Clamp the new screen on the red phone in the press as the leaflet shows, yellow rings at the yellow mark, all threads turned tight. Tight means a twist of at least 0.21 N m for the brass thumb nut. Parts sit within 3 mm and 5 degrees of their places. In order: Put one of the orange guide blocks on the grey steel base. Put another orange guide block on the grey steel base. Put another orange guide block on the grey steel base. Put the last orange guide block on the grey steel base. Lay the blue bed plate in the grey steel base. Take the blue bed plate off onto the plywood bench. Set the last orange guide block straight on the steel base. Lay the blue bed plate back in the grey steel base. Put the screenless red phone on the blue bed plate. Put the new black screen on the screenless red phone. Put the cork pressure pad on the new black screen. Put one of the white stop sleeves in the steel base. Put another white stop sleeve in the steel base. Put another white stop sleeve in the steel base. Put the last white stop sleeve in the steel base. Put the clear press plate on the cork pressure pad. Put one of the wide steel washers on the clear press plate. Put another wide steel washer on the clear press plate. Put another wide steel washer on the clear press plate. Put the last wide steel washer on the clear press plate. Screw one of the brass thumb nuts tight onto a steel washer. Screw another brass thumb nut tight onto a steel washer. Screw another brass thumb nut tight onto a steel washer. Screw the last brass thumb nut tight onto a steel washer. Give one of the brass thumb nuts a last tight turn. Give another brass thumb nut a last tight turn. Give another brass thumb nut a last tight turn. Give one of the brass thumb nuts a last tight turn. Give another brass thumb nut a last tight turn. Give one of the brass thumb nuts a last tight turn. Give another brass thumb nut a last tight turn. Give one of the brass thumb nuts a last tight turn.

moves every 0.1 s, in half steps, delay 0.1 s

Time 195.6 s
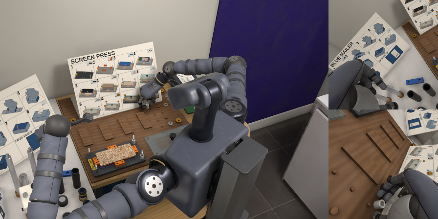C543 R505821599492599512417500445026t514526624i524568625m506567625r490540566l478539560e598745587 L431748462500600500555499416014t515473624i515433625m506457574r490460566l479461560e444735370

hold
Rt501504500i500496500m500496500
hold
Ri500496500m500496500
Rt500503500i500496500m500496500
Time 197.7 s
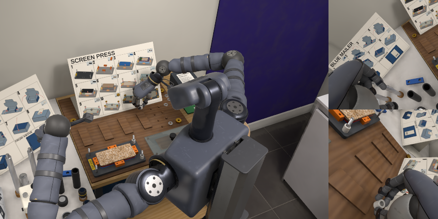C543 R494811583494599511415500447007t515535624i524558625m506556624r490540559l479540553e591737588 L431748462500600500555499416014t515473624i515433625m506457574r490460566l479461560e444734370

R438490410497504498500e430474501
R438492410e423470497
R436492409498504499500r499501499l500501499
R436492409498504499500
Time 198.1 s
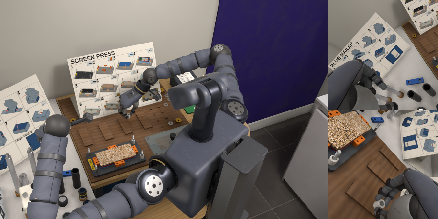C543 R480809563495599509414501449007t515535624i523558625m506556624r490541557l479541552e574731587 L431748462500600499555499416014t515473624i515433625m506457574r490460566l479461560e444735370

R435490411497504501500e411466479
R437490410497504501500r500501499l500501499e411462472
R438488410497504501500e406470464
R438492410498504499500e410476459
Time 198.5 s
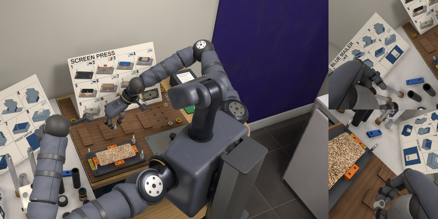C543 R466807544496600508412500452007t515535624i523558625m506556624r490542556l478542551e554723581 L431748462500600500555499416014t515473624i515433625m506457574r490460566l479461560e444734370

R436490412498506499500e411480453
R436490412496506499500e415484448
R440490417e425492450
R450492428497502501500e441514463
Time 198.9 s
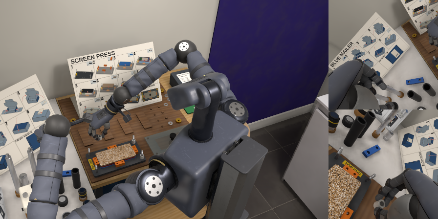C543 R453805525498600506411501455007t515535624i523558625m506556624r490542556l478542551e536720571 L431748462500600500555499416014t515473624i515433625m506457574r490460566l479461560e444734370

R461494443e460526478
R472496462500502500500
R484498477t500510497m500497499r500501500
hold
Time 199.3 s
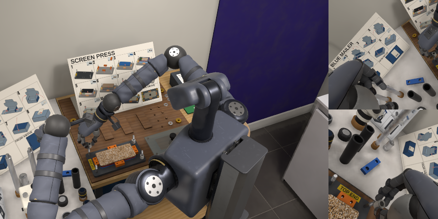C543 R446804515498600506410501456007t515535624i523558625m506556624r490542556l478542551e529723566 L431748462500600500555499416014t515473624i515433625m506457574r490460566l479461560e444734370

R498498499499500502500
hold
R502500501
R502502501
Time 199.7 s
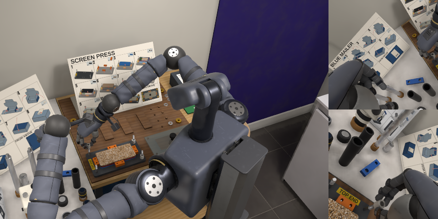C543 R446804515498600505410500456007t515535624i523558625m506556625r490543556l478542551e529724566 L431748462500600500555499416014t515473624i515433625m506457574r490460566l479461560e444734370

R502504501497500501500
R502510501496500502500
R502516501e502522508
R502520501e500526507
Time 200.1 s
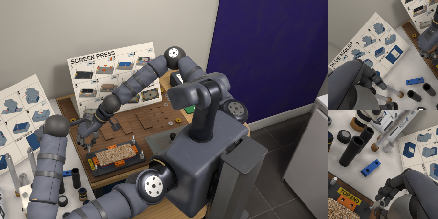C543 R447806515497600503410499456007t515535624i523558625m506556625r490543556l478542551e529726567 L431748462500600500555499416014t515473624i515433625m506457574r490460566l479461560e444734370

R500524500e500530507
R500524500e498526503
R499522502
R500522500
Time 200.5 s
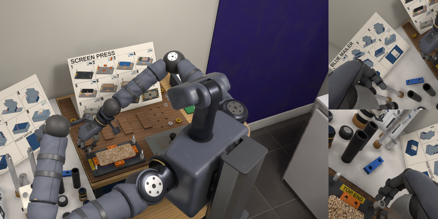C543 R446811515497600503410498456007t515535624i523558625m506556625r490543556l478542551e529731568 L431748462501600500555499416014t515473624i515433625m506457574r490460566l479461560e444735370

R500528500
R500530500
R500524500
R500512500
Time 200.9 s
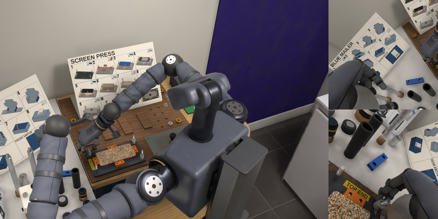C543 R446817515497600503410499456007t515535624i523558625m506556625r490543556l478542551e528735568 L431748462501600500555499416014t515473624i515433625m506457574r490460566l479461560e444735370

hold
hold
R502500501t501508498i499494498m500497499
Rt500503499i500498499m500499499
R500500500t500499500i500501500m500501500
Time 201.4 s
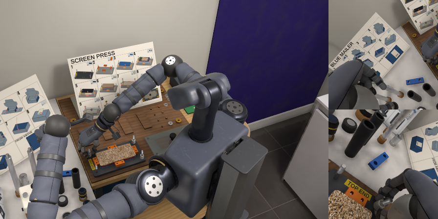C543 R446817515497600503410498456008t515535624i524558625m506557625r490543556l478542551e528736568 L431748462500600500555499416014t515473624i515433625m506457574r490460566l479461560e444735370

Rt500498500i500502500m500502500
Rt500497500i500504500m500503500
Rt500496500i500504500m500505500
Rt500493500i500507500m500509500r500498503l500498504
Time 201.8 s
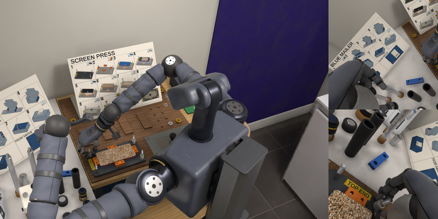C543 R446817515497600503410498456013t514532624i524561625m506559625r490543556l478542551e528736568 L431748462500600500555499416014t515473624i515433625m506457574r490460566l479461560e444735370

Rt500495500r500499503l500499503
Rr500498507l501498506
Rr500500504l500500503
Rr500500504l500500503
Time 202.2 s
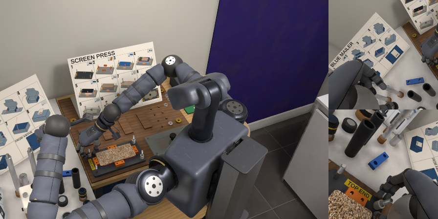C543 R446817515497600503410498456026t514527624i524567625m506567625r490541561l478540555e528736568 L431748462501600500555499416014t515473624i515433625m506457574r490460566l479461560e444735370

Rr500500502l500500502
Rr500500502
R500498500
R500494500r500499502l501500501
R500482500
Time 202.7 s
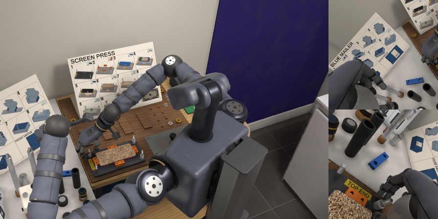C543 R446817515497600503410498456026t514526624i524567625m506567625r490541565l478540558e528735568 L431748462501600500555499416014t515473624i515433625m506457574r490460566l479461560e444735370

R502466501
R505444503500502500500l500499501
R511428509500506500500e520448506
R524422526498512499500
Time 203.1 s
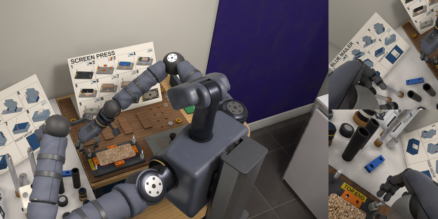C543 R447808516496600503410498457026t514526624i524567625m506567625r490540566l479539559e531728569 L431748462501600500555499416014t515473624i515433625m506457574r490460566l479461560e444734370

R540428544497518498500
R557452562495522497500
R568480574495522497500e583478541
R572502579497522498500e586490541
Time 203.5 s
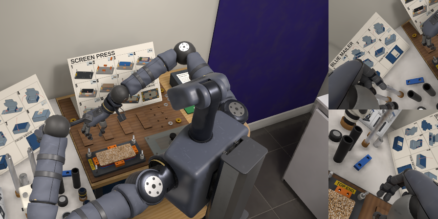C543 R457795526498600501405499470026t514526624i524567625m506567625r490540566l479539560e546721577 L431748462501600500555499416014t515473624i515433625m506457574r490460566l479461560e444735370

R572510579497522498500e588500537
R572512579497522498500e590510534
R572510579497522498500e592512528
R572512579497522498500e595512523
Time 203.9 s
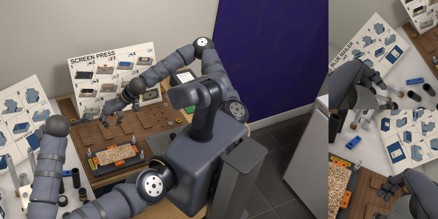C543 R472797544499600499401499486026t514526624i524567625m506567625r490540566l479539560e566722584 L431748462501600500555499416014t515473624i515433625m506457574r490460566l479461560e444734370

R573512578496522499500e594514515
R573512578496522499500e597516510
R572510579497522498500e596518504
R572510579497522498500e597532500
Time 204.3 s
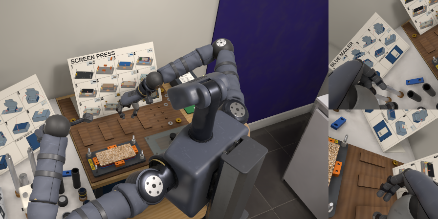C543 R488800561498600496400499503026t514526624i524567625m506567625r490540566l479539560e587726587 L431748462501600500555499416014t515473624i515433625m506457574r490460566l479461560e444734370

R572512579496522499500e598538494
R573512578496522499500
R574512581496522499500
R572510579497522501500
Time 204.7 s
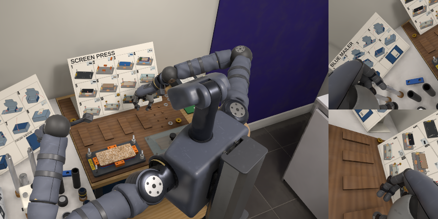C543 R503802578498600493402499519026t514526624i524567625m506567625r490540566l479539560e608733584 L431748462501600500555499416014t515473624i515433625m506457574r490460566l479461560e444735370

R572512579497522501500
R572512579497522501500
R572510579496522499500
R573510578496522499500
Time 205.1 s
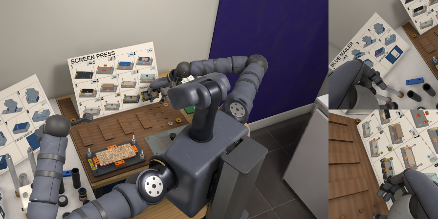C543 R519804595496599491406499535026t514526624i524567625m506567625r490540566l479539560e622739578 L431748462501600500555499416014t515473624i515433625m506457574r490460566l479461560e444735370

R572512579497524501500
R564512584497524501500
R551510589497520501500
R519510594497514501500
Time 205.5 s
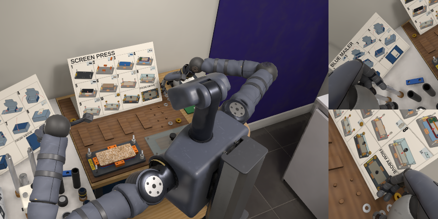C543 R533807613493599489414500551026t514526624i524567625m506567625r490540566l479539560e629742574 L431748462500600500555499416014t515473624i515433625m506457574r490460566l479461560e444735370

R483506597500510500500
R448502588
R430502576e402484545
R426504564e402490538
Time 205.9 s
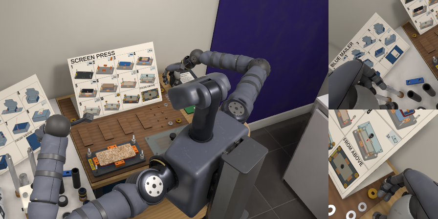C543 R528808632492599488417500556026t514526624i524567625m506567625r490540566l479539560e613739583 L431748462500600500555499416014t515473624i515433625m506457574r490460566l479461560e444734370

R434504552e413502529
R451510537e436508517
R470514523e457508510
R485508512e477506506
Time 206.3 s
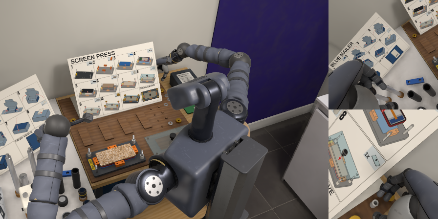C543 R516810642493599488417501556026t514526624i524567625m506567625r490540566l479539560e598740587 L431748462501600500555499416014t515473624i515433625m506457574r490460566l479461560e444735370

Re492498502
R500500500
hold
R498504499
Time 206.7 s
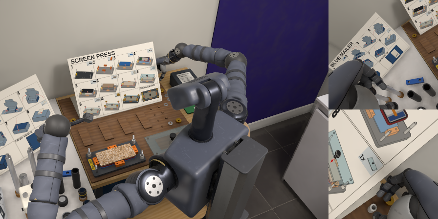C543 R515811643493599489417500556026t514526624i524567625m506567625r490540566l479539560e597740587 L431748462500600500555499416014t515473624i515433625m506457574r490460566l479461560e444735370

R498522499
R496540499
R497542501499500502500
R499534502
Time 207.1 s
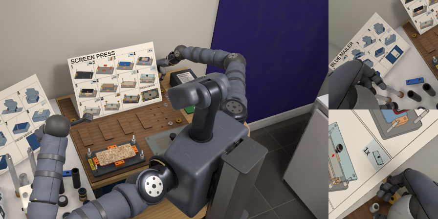C543 R514816643492599488417500556026t514526624i524567625m506567625r490540566l479539560e595743588 L431748462500600500555499416014t515473624i515433625m506457574r490460566l479461560e444735370

R502524501
R499514497
R501506498
R500502500
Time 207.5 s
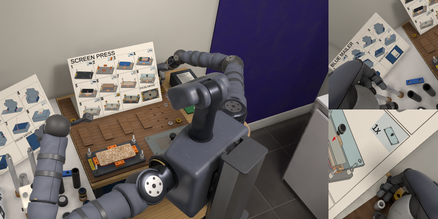C543 R514821643492599488417500556026t514526624i524567625m506567625r490540566l479539560e595745588 L431748462500600500555499416014t515473624i515433625m506457574r490460566l479461560e444734370

hold
hold
Rt501503500i500496500m500497500
Ri500495500m500496500
Rt501504500i500495500
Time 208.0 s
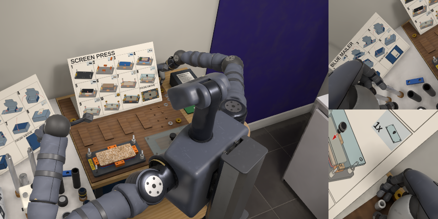C543 R514821643492599488417500556023t515527624i524566625m506566625r490540566l479539560e595745588 L431748462500600500555499416014t515473624i515433625m506457574r490460566l479461560e444735370

Ri500495500m500496500
Rt500503500i500495500m500496500
Ri500495500m500496501
Rt500503501i500495500m500496501
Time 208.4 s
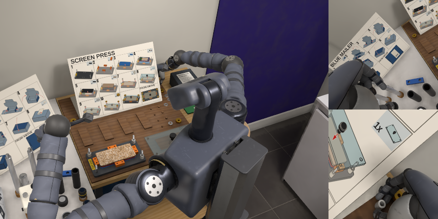C543 R514821643492599488417500556014t515531624i524559626m506561625r490540566l479539560e595745588 L431748462500600500555499416014t515473624i515433625m506457574r490460566l479461560e444735370

Rt500503501i500495500m500495500
Rt500504501i500494500m500494500
Rt500502499i500496499m500498499
Rt500507497i499498498m500497498r500500499l500500499
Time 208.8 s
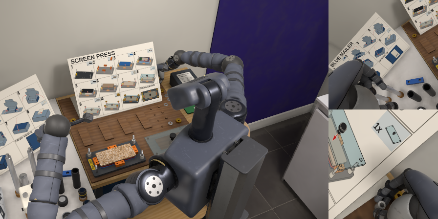C543 R514821643492599488417500556009t515532625i524554626m506557626r490540566l479539560e595745588 L431748462500600500555499416014t515473624i515433625m506457574r490460566l479461560e444734370

Rt501513496i498497498m500496497r500500497l501500497
R500498500t501515495i498496498m500494497
R500484500i499494498r500500497
R505468496t501512496m500493497r500500497l501500497
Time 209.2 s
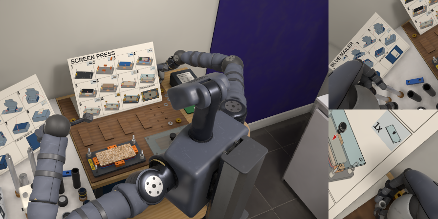C543 R514820643492599488417500556007t515534624i524555625m506558626r490540563l479539557e595745588 L431748462500600500555499416014t515473624i515433625m506457574r490460566l479461560e444735370

R523462480500498500500
R546464463503496499500i498494498r500500497
R567476446503496499500r500500497l500500498e586480476
R578488434500496500500e598486465
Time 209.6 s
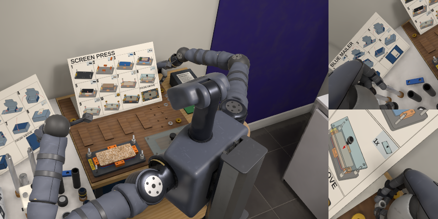C543 R521813638492599490416499554007t515535624i524555625m507558626r491540560l480539554e608740584 L431748462501600500555499416014t515473624i515433625m506457574r490460566l479461560e444735370

R574496422498494499500
R559498412r499501498l500501499
R530496402501496498500
R500492396501494498500
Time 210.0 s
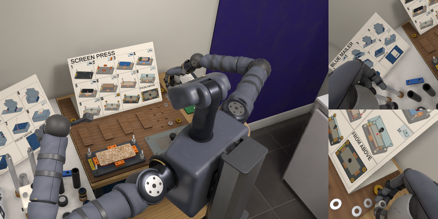C543 R535812621493599490415499552007t515534624i524555625m507558626r490540558l479540552e627742575 L431748462501600500555499416014t515473624i515433625m506457574r490460566l479461560e444734370

R469490400r500501499l500501499
R448490405498496499500
R440490407500494500500
R439490408500494500500r500501499l500501499
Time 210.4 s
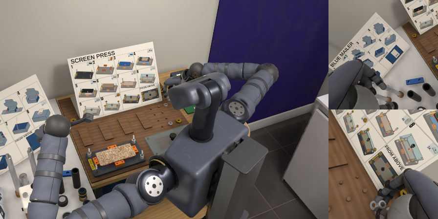C543 R528810599494599490413499549007t515534624i524555625m507558626r490541557l478541551e627742575 L431748462501600500555499416014t515473624i515433625m506457574r490460566l479461560e444734370

R440490409500496500500e449482526
R439490408500496500500
R438488410501496498500r500502499
R439490408501496498500
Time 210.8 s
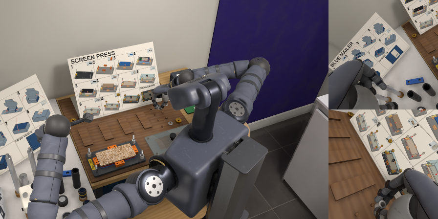C543 R515808580495599491411499546007t515534624i524555625m507558626r490542556l478542551e615738582 L431748462500600500555499416014t515473624i515433625m506457574r490460566l479461560e444735370

R439490408500496500500
R440490409500494500500
R440490409e393484520
R439490408500496500500e381482512
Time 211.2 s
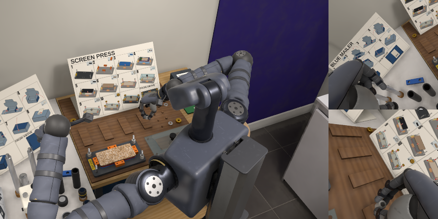C543 R502805560496600492409500542007t515534624i524555625m507558626r490543555l478542551e594736587 L431748462500600500555499416014t515473624i515433625m506457574r490460566l479461560e444734370

R439488408502496501500
R440490409503496499500
R440490409501496498500e374492483
R439490408500494500500e376490473
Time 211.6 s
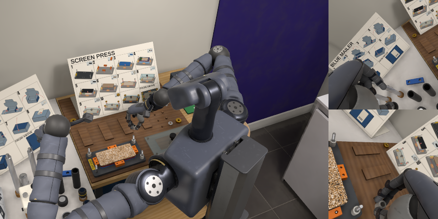C543 R488803540496600493408500540007t515534624i524555625m507558626r490543555l478542551e567733587 L431748462500600500555499416014t515473624i515433625m506457574r490460566l479461560e444735370

R439488408e382492464
R440488409500496500500e386494455
R440490409503496499500e392496452
R440490409503494499500e396500440
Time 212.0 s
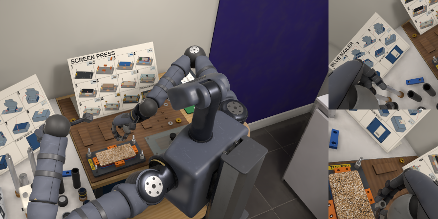C543 R475801521497600493407500537007t515534624i524555625m507558626r490543555l478542551e542732578 L431748462500600500555499416014t515473624i515433625m506457574r490460566l479461560e444734370

R440492409e407498438
R441494412500496500500e416500434
R447500421502496501500e429508438
R457508435502496501500e443512445
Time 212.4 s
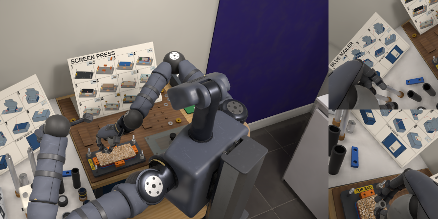C543 R462800501498600494406500534007t515534624i524555625m507558626r490543555l478542551e524732563 L431748462500600500555499416014t515473624i515433625m506457574r490460566l479461560e444734370

R473518458e464516464
R486522478499498502500e482514481
R496516492
hold
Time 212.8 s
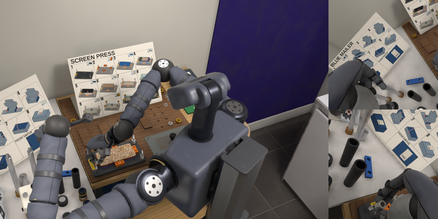C543 R457803493498600495405500532007t515534624i524555625m507558626r490543555l478542551e518735558 L431748462501600500555499416014t515473624i515433625m506457574r490460566l479461560e444734370

hold
hold
R500504500
R500508500
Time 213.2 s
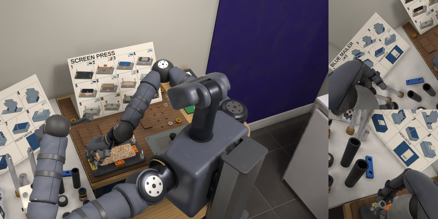C543 R457804493497600495405499532007t515534624i524555625m507558626r490543555l478542551e518735558 L431748462500600500555499416014t515473624i515433625m506457574r490460566l479461560e444734370

R500514500
R500518500502500501500
R500522500
R500526500t501511497m499492496
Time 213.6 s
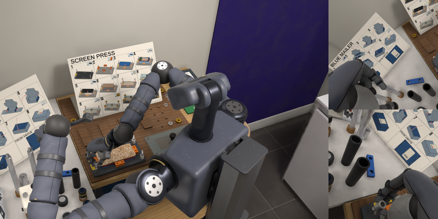C543 R457807493497600495405499532007t515534624i524555625m507558626r490543555l478542551e518738557 L431748462500600500555499416014t515473624i515433625m506457574r490460566l479461560e444734370

R500524500
R502522501
R502524501
R502532501
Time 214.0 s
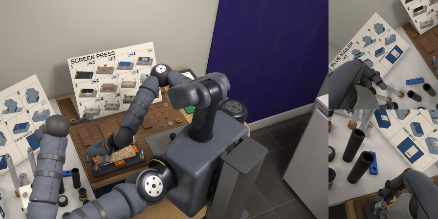C543 R457812493497600495405499532007t515534624i524554625m506557625r490543555l478542551e517741557 L431748462500600500555499416014t515473624i515433625m506457574r490460566l479461560e444734370

R500528500
R502518501e496504495
R502508501e498496499
hold
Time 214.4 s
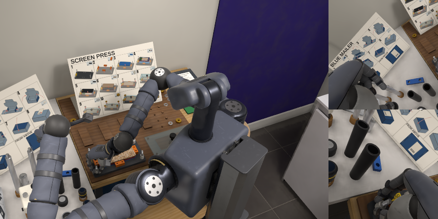C543 R457817493497600495405499532007t516534624i524554625m506557625r490543555l478542551e517743557 L431748462501600500555499416014t515473624i515433625m506457574r490460566l479461560e444734370

hold
hold
Rt500506498i500497499m500497499
Rt499500500i500499500m500499500
Rt500498500i500502500m500501500
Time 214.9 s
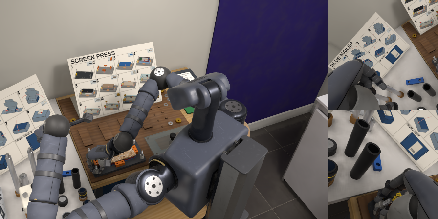C543 R457817493497600495405499532007t515534624i524555625m506558625r490543555l478542551e517743557 L431748462501600500555499416014t515473624i515433625m506457574r490460566l479461560e444735370

Rt500497500i500503500m500503500
Rt500496500i500504500m500504500
Rt500493500i500511500m500508500r500499502l500499501
Rt500487500i499518500m500514500r500496504l501498505
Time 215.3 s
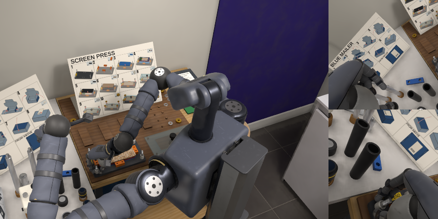C543 R457817493497600495405499532015t515530624i524558626m506561626r490543555l478542551e517743557 L431748462500600500555499416014t515473624i515433625m506457574r490460566l479461560e444735370

Rt500490500i499514500r500499505l500499504
Ri500508500r500499503l501498504
Rr500500506l500499504
Rl501499504
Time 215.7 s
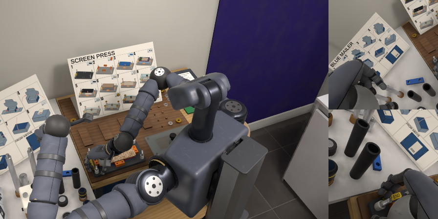C543 R457817493497600495405499532040t515519624i524574626m506574626r490541560l478539555e517743557 L431748462501600500555499416014t515473624i515433625m506457574r490460566l479461560e444735370

Rr500499505l500500503
hold
Rl500500501
R500498500
